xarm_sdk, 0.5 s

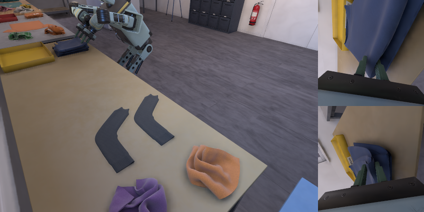R 494 -116 61, 75 2 -66, -66 -2 -75, 25. L 504 85 60, 75 4 -66, -66 -2 -75, 24. Base. Camera 989 1823 626, -49 -62 -61, -79 62 0
right.set_servo_cartesian([494.2, -115.5, 60.6, -131.5, 0.1, -88.3])
right.set_gripper_position(192)
left.set_servo_cartesian([503.6, 85.0, 59.9, -131.4, 0.4, -87.4])
left.set_gripper_position(187)
base.move(0.0, 0.0, 0.0)

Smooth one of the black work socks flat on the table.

right.set_servo_cartesian([491.0, -115.6, 67.6, -131.4, 0.2, -88.3])
right.set_gripper_position(249)
left.set_servo_cartesian([500.3, 85.4, 67.9, -131.4, 0.4, -87.4])
left.set_gripper_position(249)
base.move(0.1, -0.1, 0.0)
